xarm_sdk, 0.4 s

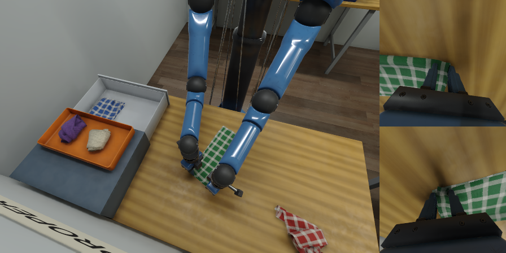R 623 -60 15, 5 11 -99, -93 38 0, 32. L 671 51 16, -5 -11 -99, 93 -38 0, 28. Base. Camera 909 60 885, -49 -22 -84, -35 94 -4
right.set_servo_cartesian([623.5, -60.1, 15.4, -179.9, 6.7, -112.2])
right.set_gripper_position(285)
left.set_servo_cartesian([670.6, 50.5, 15.6, 180.0, 7.1, 67.8])
left.set_gripper_position(250)
base.move(0.0, 0.0, 0.0)

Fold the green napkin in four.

right.set_servo_cartesian([618.3, -58.7, 11.2, -179.7, 6.9, -112.2])
right.set_gripper_position(184)
left.set_servo_cartesian([667.6, 51.9, 10.5, 179.8, 7.0, 67.8])
left.set_gripper_position(177)
base.move(0.1, 0.1, 0.0)
